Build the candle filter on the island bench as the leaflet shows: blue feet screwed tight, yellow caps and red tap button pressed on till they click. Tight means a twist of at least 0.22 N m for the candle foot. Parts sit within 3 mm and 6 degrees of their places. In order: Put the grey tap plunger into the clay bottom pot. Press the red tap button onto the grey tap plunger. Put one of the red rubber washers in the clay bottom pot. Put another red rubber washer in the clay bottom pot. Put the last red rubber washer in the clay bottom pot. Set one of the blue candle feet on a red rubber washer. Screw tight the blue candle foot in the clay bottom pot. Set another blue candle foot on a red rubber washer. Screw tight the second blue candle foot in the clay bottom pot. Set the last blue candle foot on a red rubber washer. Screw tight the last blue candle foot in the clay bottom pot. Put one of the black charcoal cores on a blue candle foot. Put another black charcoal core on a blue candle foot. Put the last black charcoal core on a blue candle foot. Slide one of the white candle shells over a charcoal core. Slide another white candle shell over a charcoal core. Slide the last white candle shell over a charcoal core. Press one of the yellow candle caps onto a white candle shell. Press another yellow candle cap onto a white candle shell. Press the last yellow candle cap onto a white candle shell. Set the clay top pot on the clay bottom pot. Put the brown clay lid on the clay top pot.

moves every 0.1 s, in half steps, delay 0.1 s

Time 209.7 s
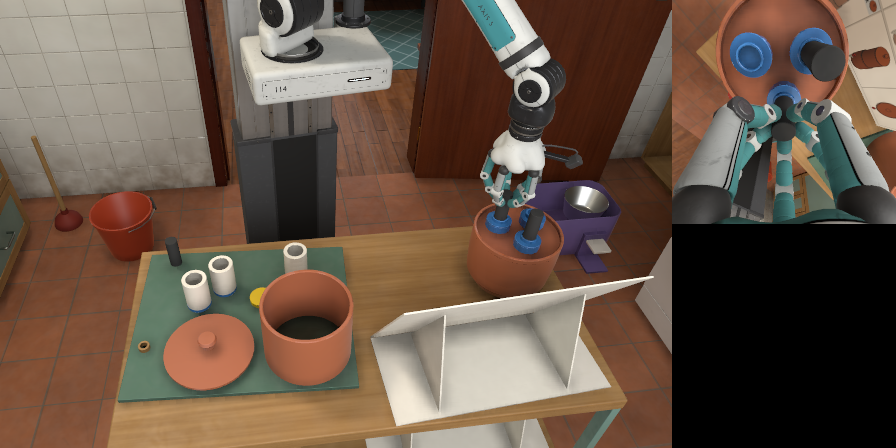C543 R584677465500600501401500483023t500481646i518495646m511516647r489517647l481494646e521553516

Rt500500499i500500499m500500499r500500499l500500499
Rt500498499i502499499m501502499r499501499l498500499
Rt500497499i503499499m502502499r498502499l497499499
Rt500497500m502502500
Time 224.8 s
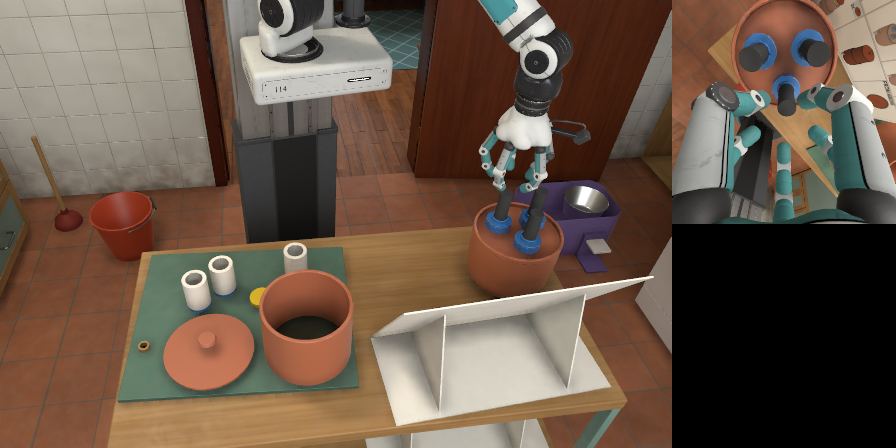C543 R579666465500600500401500488058t500463647i534489646m522530647r478530646l465489646e513545521

R393512494500524500500
R393514494499524502500
R393518494500526503500
R394520493502526501500
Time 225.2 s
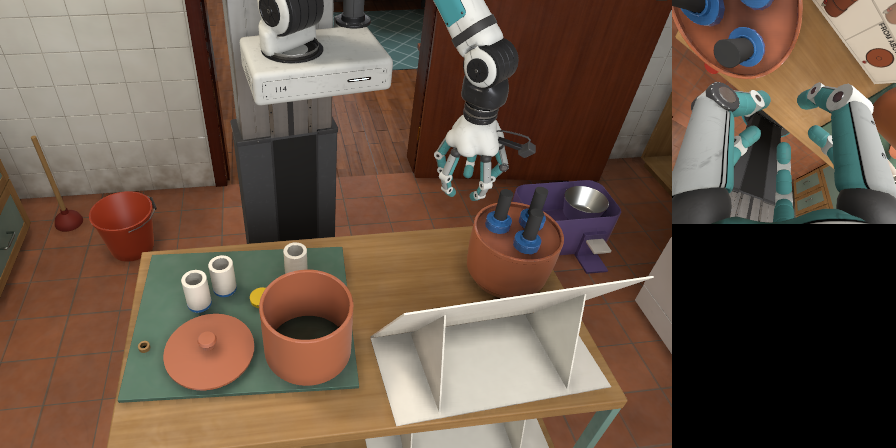C543 R556669464500600500400500506058t500463647i534489646m522530647r478530646l465489646e502540522

R395522491500524500500
R394526493499524502500
R395528494499524502500
R397532495500524500500
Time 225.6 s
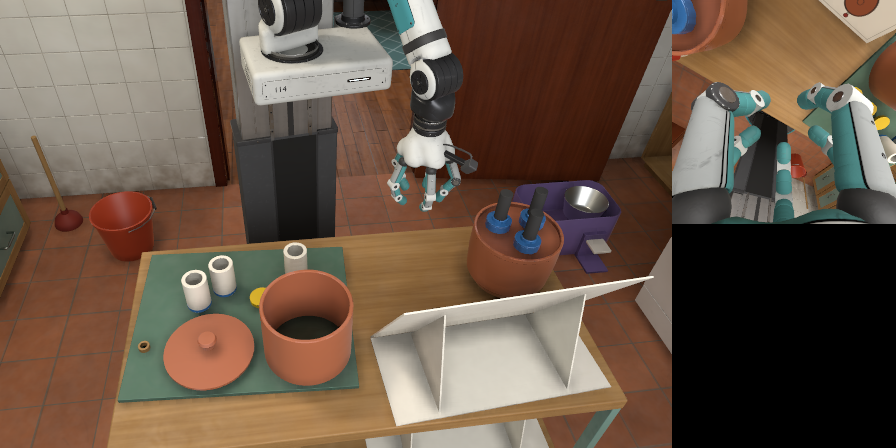C543 R534675462500600500403500525058t500463647i534489646m522530647r478530646l465489646e494538520

R398534494500524500500
R398536494499524502500
R398538494499526502500
R400540495502526501500
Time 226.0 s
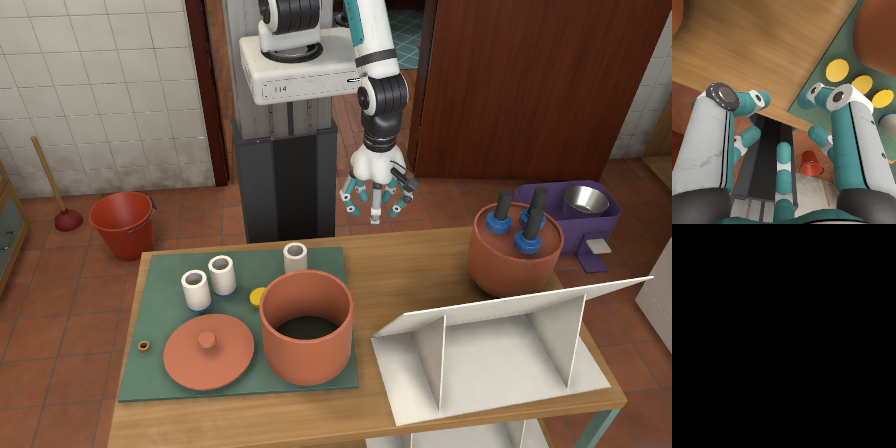C543 R510684460501600500410501544058t500463647i534489646m522530647r478530646l465489646e488539516

R400540495502524501500
R401540493499524502500
R400542495499524502500
R404542496499522502500
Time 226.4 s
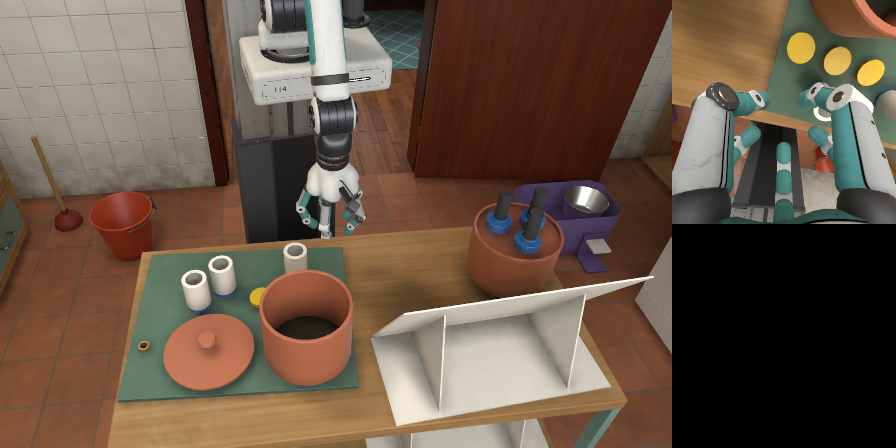C543 R488693458501600501420500560058t500463647i534489646m522530647r478530646l465489646e480542508

R424544496499516502500
R448544498499508502500
R474528497
hold
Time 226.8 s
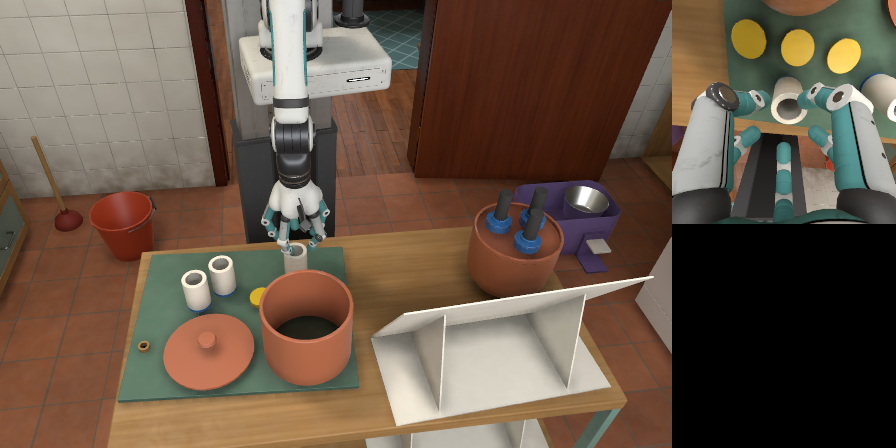C543 R477702457500600500425500566058t500463647i534489646m522530647r478530646l465489646e475547501

hold
hold
hold
hold
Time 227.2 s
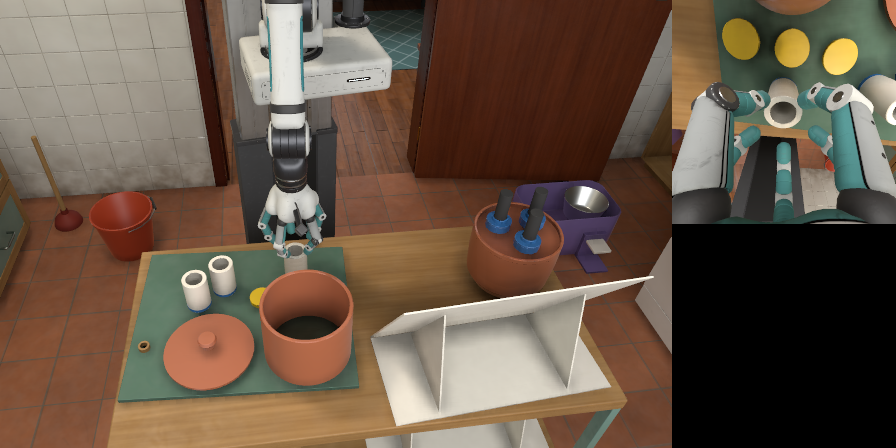C543 R477702457500600500425500566058t500463647i534489646m522530647r478530646l465489646e475547501

hold
hold
R500500503
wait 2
R499498502
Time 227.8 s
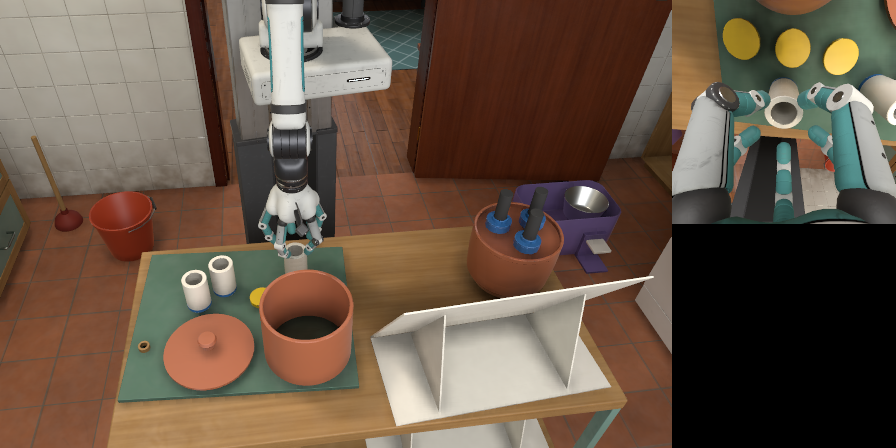C543 R477702457500600500425500566058t500463647i534489646m522530647r478530646l465489646e475547501

R499510502
R498530503
R498542503500502500500
R499536502
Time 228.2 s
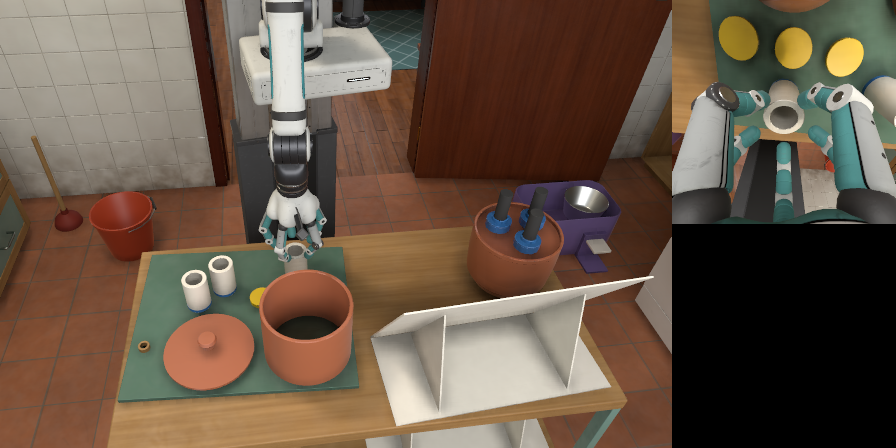C543 R477708458500600500425500566058t500463647i534489646m522530647r478530646l465489646e475551496

R499522502
hold
R498500503
hold
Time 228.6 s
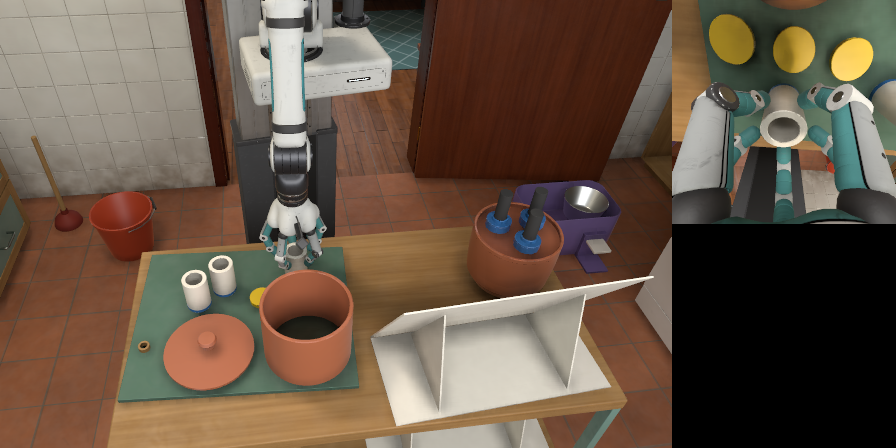C543 R477710458500600500425500567058t500463647i534489646m522530647r478530646l465489646e475553494

hold
Rt500504500i497501500m498497500r502498500l502500501
Rt500505500i496501500m497496500r503497500l504501501
Rt500505500m497496500r503497500
Rt500505500i496501500m497496500r503496500l505502500
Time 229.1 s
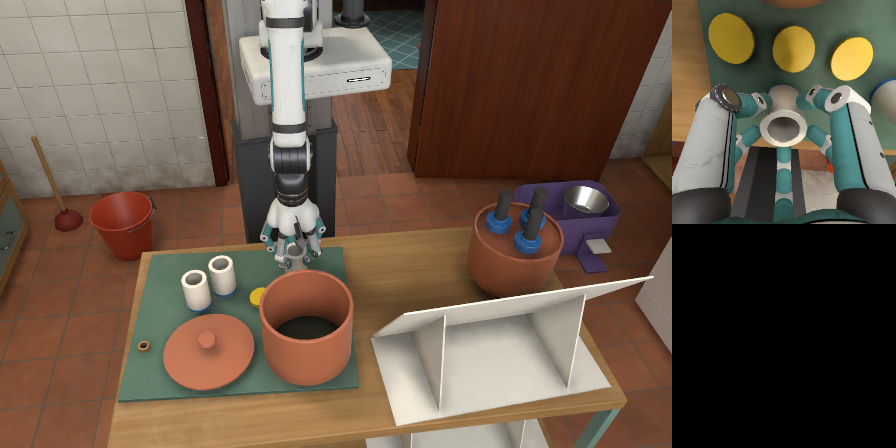C543 R477710458500600500425500567050t500468647i531490646m520527647r480527646l468490647e475553494

Rt500505500i496501500m497496500r502496500l506502500
Rt500501500i496502500m497496500r502496500l506502500
Rt500502499i499501499m499498499r501499499l502501499
R499500502t500515493i482506491m488484490r512484491l520506490
Rt500528484i466511478m479471477r521471478l535512476
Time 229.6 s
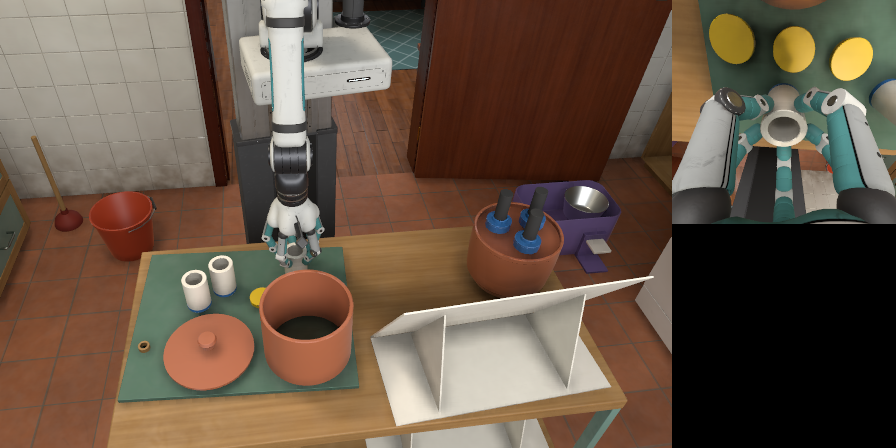C543 R477711458500600500425500567044t500470647i529491646m518524647r482525646l471491647e475553494

Rt500535478i457514467m473463466r526463467l544514465
Ri458513468
Rl542514467
R499492502t500533479
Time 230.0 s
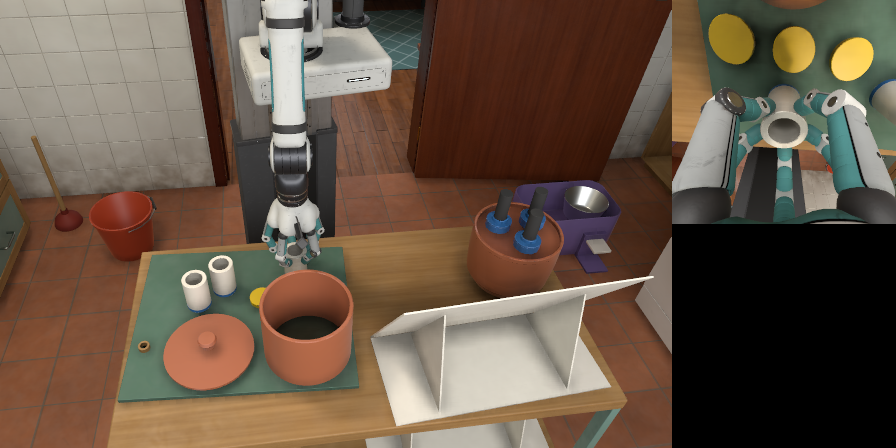C543 R477711458500600500425500567041t500472646i528492645m517524646r483524645l473491646e475553494

R499482502i458511469
R499470502
R499460502
R499464502
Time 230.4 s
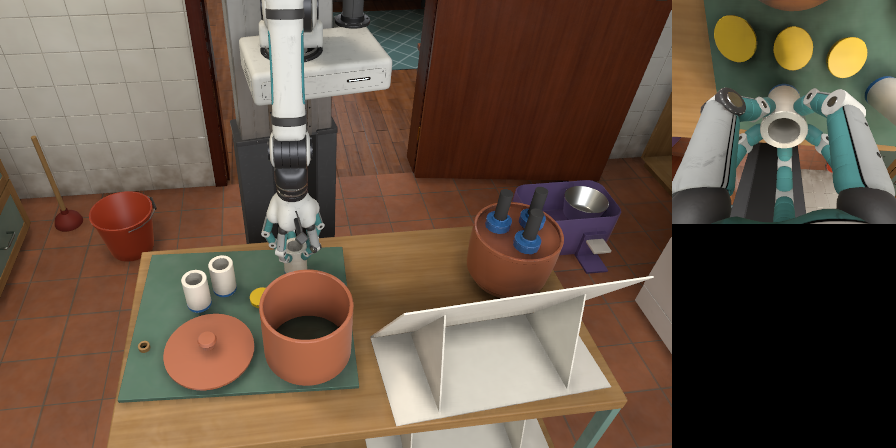C543 R477705458500600500425500567041t500472646i528492645m517523646r483524645l473491646e475549498

hold
R499496502
hold
R499498502
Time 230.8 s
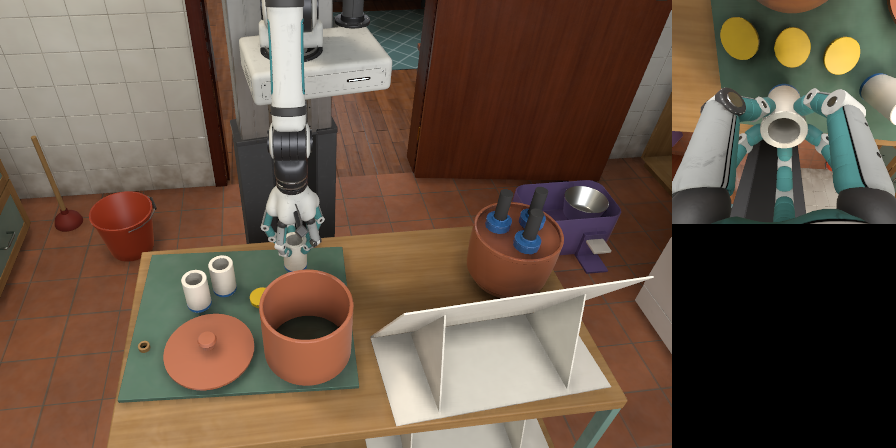C543 R477703458500600500425500567041t500472646i528492645m517523646r483524645l473491646e475548500

R514490501500496500500
R544476499500488500500i458511469m475464468r524463469l542515467
R574464497500482500500
R589456497500480500500
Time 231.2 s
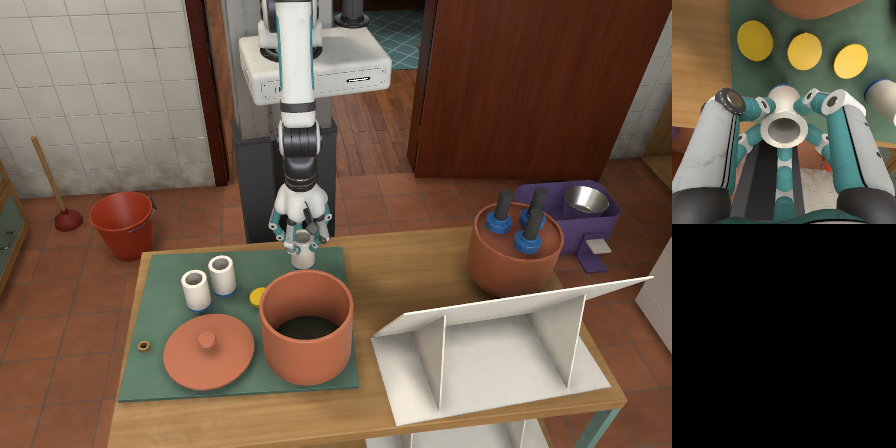C543 R488698457499600500419500559041t500472646i528492645m517523646r483524645l473491646e480545503

R595454496501478498500
R596454494500476497500
R596454494500476497500
R598454496501478498500
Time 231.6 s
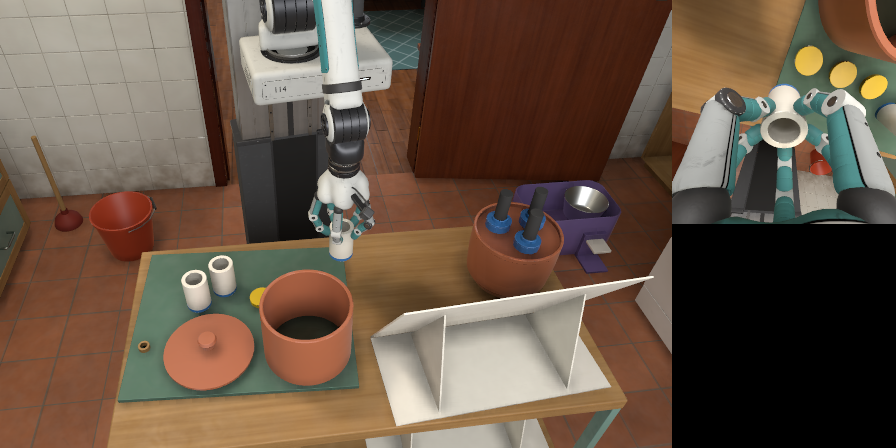C543 R509688456500600500410500544041t500472646i528492645m517523646r484524645l473491646e488542510

R596454494500478500500
R596452494498478499500i458510469l541516467
R595452496500476497500
R595454496501476498500
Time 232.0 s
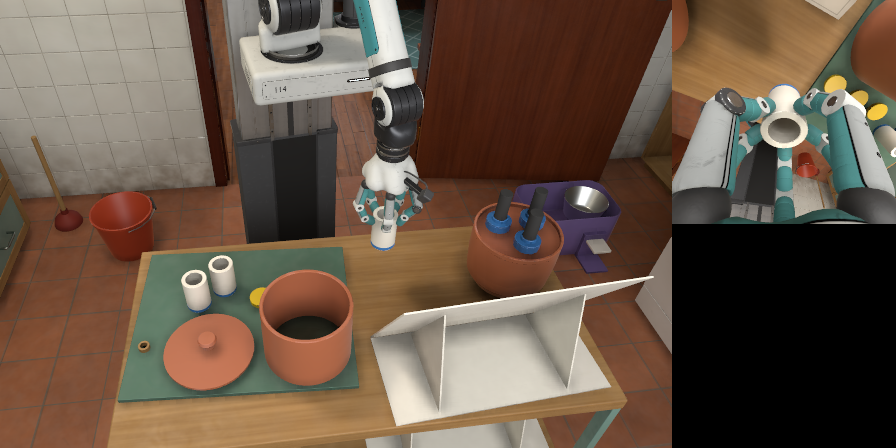C543 R531678454500600500404500528041t500472646i528492645m517523646r484524645l473491646e495541515

R595454496501478498500
R595454496501478498500
R593452495500478497500
R595452493500478497500
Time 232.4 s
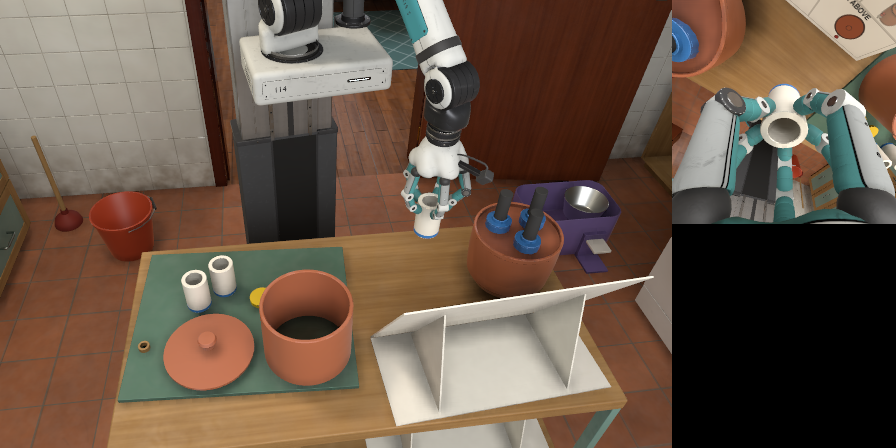C543 R552669453500600500401500512041t500472646i528492645m517523646r484524645l473491646e502542517

R595454496500476500500
R595454496500476500500
R596452494500478497500
R595452496500478497500
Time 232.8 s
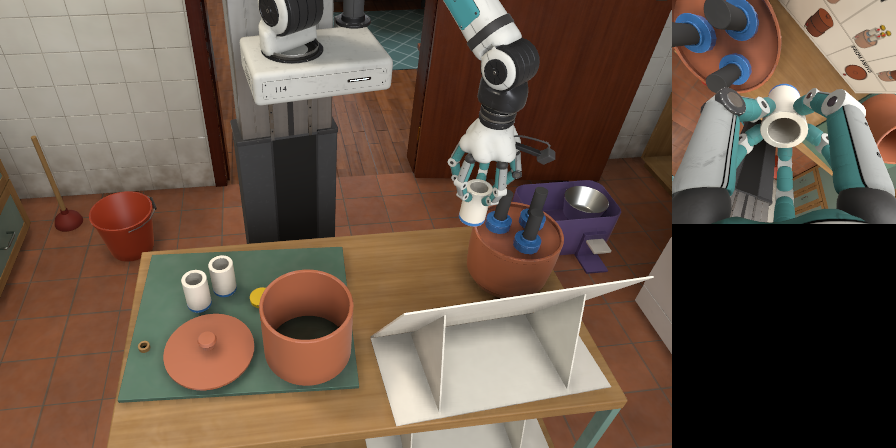C543 R570660452500600500400500497041t500472646i528492645m517523645r484524645l473491646e510546516

R595454496500478500500i457509469m474464468r523463469
R595454496500476500500
R582472496500482497500
R559502496500492497500
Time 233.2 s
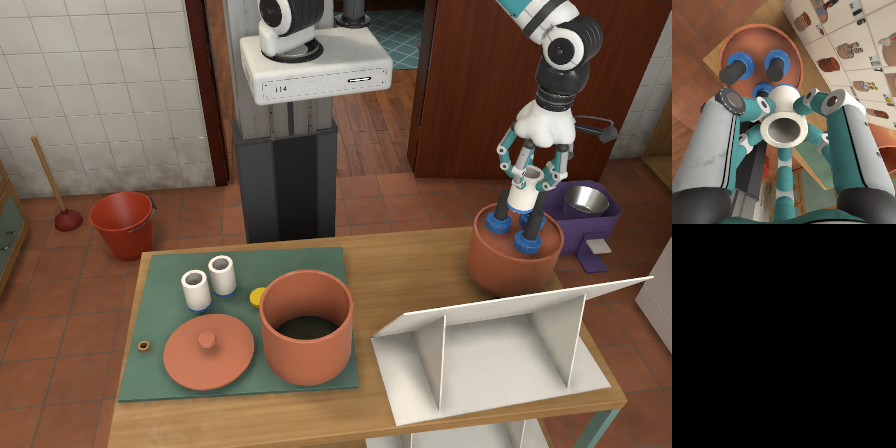C543 R592652450500600500402500480041t500472646i528491645m517523645r484524645l473491646e519553514

R534518499
R512512501
hold
hold
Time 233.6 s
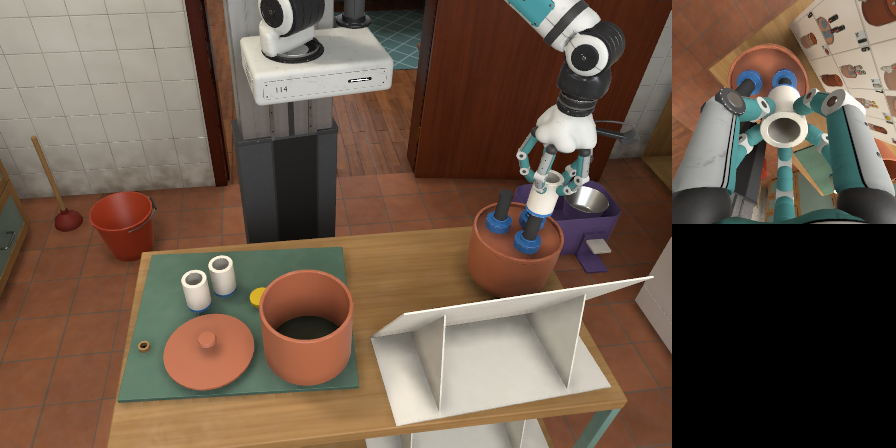C543 R596655450501600500402501480041t500472646i528491645m517523645r484524645l473491646e522557513

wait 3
R497496500
R494496501
Rt500533478r522462469
hold
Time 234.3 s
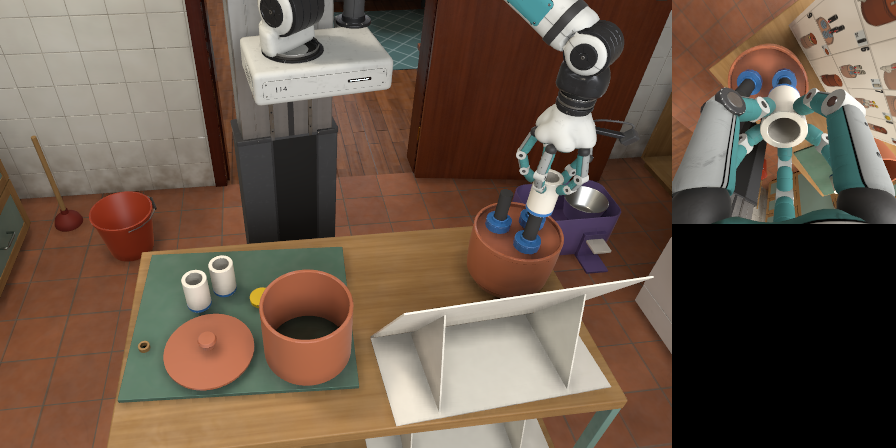C543 R595655450501600500402501480041t500472646i528491645m517523645r484524645l473491646e522557513

hold
R499510502
R499526502
R499544502
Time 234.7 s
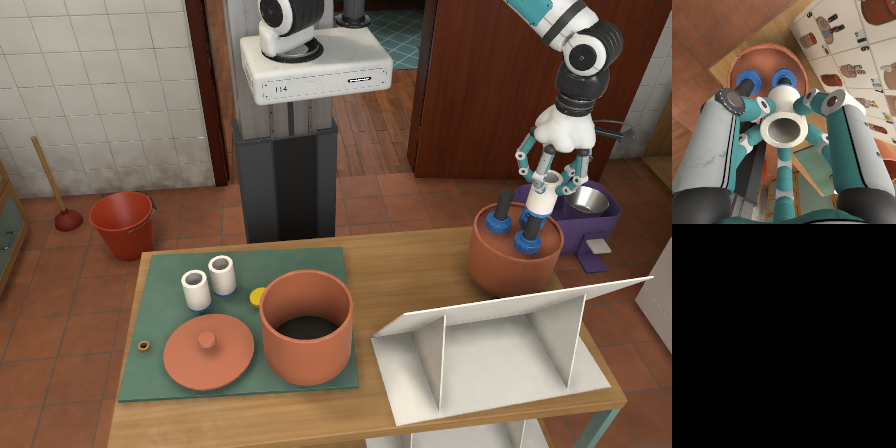C543 R595658450501600500402501480041t500472646i528492645m517523645r483524645l472491646e523558512

R496556502
R496556502
R496548502
R498534503
